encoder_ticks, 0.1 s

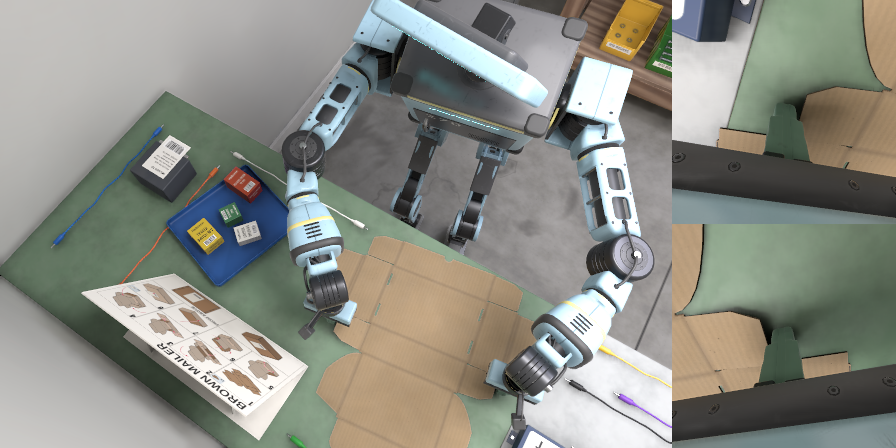R joints 117 13 -95 53 90 -84 39, 663 -129 12, 5 -1 -100, 0 -100 1, 0. L joints 109 31 -76 59 76 -90 26, 664 292 13, 6 1 -100, 0 -100 -1, 0. Torso joints 384. Base. Camera 908 50 1232, -36 -20 -91, -40 92 -5
3382,2197,973,2646,3071,1097,2497,0,3284,2406,1183,2722,2918,1022,2345,0,384,0,0,2048

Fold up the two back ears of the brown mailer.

3388,2185,978,2640,3072,1089,2501,0,3291,2399,1186,2728,2919,1012,2356,0,384,0,0,2048
